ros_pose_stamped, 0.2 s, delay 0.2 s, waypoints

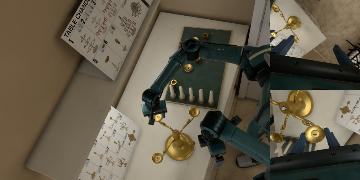R 559 -195 273, 0 -1 -100, 99 -11 0, 52. L 398 122 582, 0 0 -100, 0 100 0, 110. Base. Camera 525 443 1626, 7 -52 -85, -95 22 -21
right_pose: {position: {x: 0.5594, y: -0.1953, z: 0.2726}, orientation: {x: 0.745, y: 0.667, z: -0.001, w: 0.003}}
right_gripper: {position: 0.0525}
left_pose: {position: {x: 0.3984, y: 0.1219, z: 0.5816}, orientation: {x: -0.001, y: 1.000, z: 0.000, w: 0.000}}
left_gripper: {position: 0.1100}
base: {forward: 0.0000, left: 0.0000, turn_left: 0.000}

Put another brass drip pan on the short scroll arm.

right_pose: {position: {x: 0.5592, y: -0.1953, z: 0.2622}, orientation: {x: 0.745, y: 0.667, z: 0.002, w: 0.000}}
right_gripper: {position: 0.0426}
left_pose: {position: {x: 0.3985, y: 0.1221, z: 0.5824}, orientation: {x: -0.001, y: 1.000, z: 0.000, w: 0.000}}
base: {forward: -0.0005, left: 0.0000, turn_left: 0.000}
